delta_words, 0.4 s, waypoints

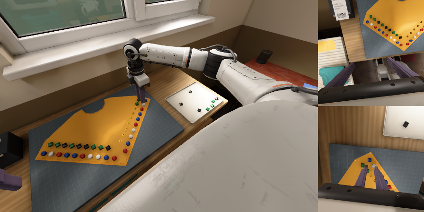R -94 458 447, 0 100 0, 56 0 -83, 26. L -346 283 -2, 0 100 0, 80 0 60, 128. Base. Camera 1323, 0 76 65, 100 0 0

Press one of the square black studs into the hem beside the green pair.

R right 144 up 4 away 8 cw 11 L right 0 B500500500
